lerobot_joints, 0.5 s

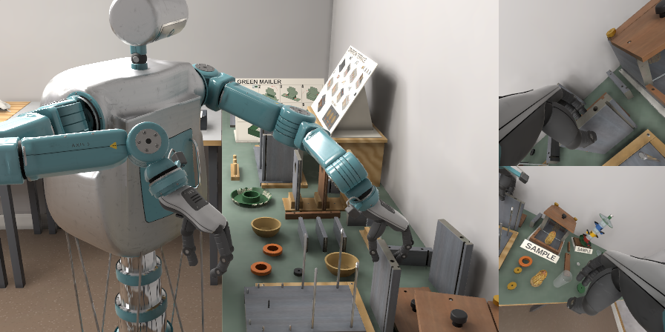R joints 112 73 -101 124 68 -69 55, 462 -311 304, 0 0 -100, 100 1 0, 35, tips 15 21 125, 22 72 125, 4 72 125. L joints 80 5 -80 51 36 -82 83, 653 108 171, 0 0 -100, -83 -56 0, 35, tips 15 -22 125, 21 -72 125, 4 -72 125. Torso joints 378. Base. Camera 937 -950 788, -49 80 -36, 85 53 2
{"right_j1.pos": 112.1, "right_j2.pos": 73.4, "right_j3.pos": -101.5, "right_j4.pos": 123.9, "right_j5.pos": 67.5, "right_j6.pos": -68.7, "right_j7.pos": 54.9, "right_grip.pos": 37, "right_thumb_x.pos": 14.9, "right_thumb_y.pos": 21.5, "right_thumb_z.pos": 124.7, "right_index_x.pos": 21.6, "right_index_y.pos": 71.8, "right_index_z.pos": 125.4, "right_middle_x.pos": 4.1, "right_middle_y.pos": 71.8, "right_middle_z.pos": 125.0, "left_j1.pos": 79.8, "left_j2.pos": 4.9, "left_j3.pos": -79.6, "left_j4.pos": 50.8, "left_j5.pos": 36.4, "left_j6.pos": -81.7, "left_j7.pos": 82.5, "left_grip.pos": 36, "left_thumb_x.pos": 15.4, "left_thumb_y.pos": -21.9, "left_thumb_z.pos": 124.6, "left_index_x.pos": 21.1, "left_index_y.pos": -71.7, "left_index_z.pos": 125.2, "left_middle_x.pos": 3.8, "left_middle_y.pos": -72.0, "left_middle_z.pos": 125.2, "t1.pos": 377.8, "forward.pos": 0.0, "left.pos": 0.0, "turn_left.pos": 0.0}

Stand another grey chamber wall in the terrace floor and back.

{"right_j1.pos": 112.1, "right_j2.pos": 73.4, "right_j3.pos": -101.5, "right_j4.pos": 123.9, "right_j5.pos": 67.5, "right_j6.pos": -68.7, "right_j7.pos": 54.9, "right_grip.pos": 37, "right_thumb_x.pos": 14.8, "right_thumb_y.pos": 21.6, "right_thumb_z.pos": 124.7, "right_index_x.pos": 21.5, "right_index_y.pos": 71.8, "right_index_z.pos": 125.4, "right_middle_x.pos": 4.1, "right_middle_y.pos": 71.8, "right_middle_z.pos": 124.9, "left_j1.pos": 77.1, "left_j2.pos": 3.6, "left_j3.pos": -80.2, "left_j4.pos": 47.4, "left_j5.pos": 34.5, "left_j6.pos": -78.1, "left_j7.pos": 83.1, "left_grip.pos": 36, "left_thumb_x.pos": 15.5, "left_thumb_y.pos": -22.0, "left_thumb_z.pos": 124.6, "left_index_x.pos": 21.0, "left_index_y.pos": -71.6, "left_index_z.pos": 125.0, "left_middle_x.pos": 3.8, "left_middle_y.pos": -72.0, "left_middle_z.pos": 125.1, "t1.pos": 377.9, "forward.pos": 0.0, "left.pos": 0.0, "turn_left.pos": 0.0}
